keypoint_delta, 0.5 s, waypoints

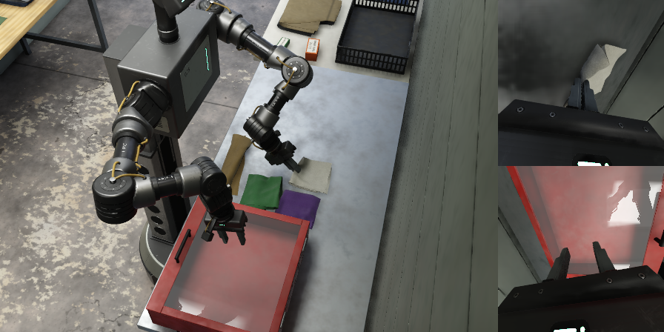R -77 1315 809, 20 98 -7, -95 21 24, 44. L 141 1522 1241, 64 72 -26, 69 -69 -20, 3. Base. Camera 1545, -2 77 64, 100 3 0

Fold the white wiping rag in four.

R501500500 L502498502508491496487512503 B500500500
